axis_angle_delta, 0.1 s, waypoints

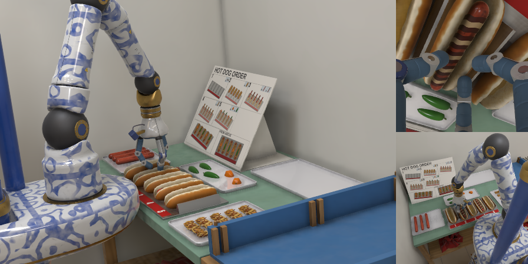R 356 185 55, 0 0 -100, -1 100 0, 27, tips 0 -25 145, 15 13 144, -15 12 143. Base. Camera -301 -1544 609, 41 88 -24, 89 -44 -9

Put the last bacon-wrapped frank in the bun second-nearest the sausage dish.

position: 0.0 0.0 0.1; rotation: -0.07 -0.36 -0.93 0.6; gripper: 4.6; thumb: 0.0 -0.8 0.1; index: 1.2 0.3 0.3; middle: -0.8 0.2 0.2
base: 0.0 0.0 0.0
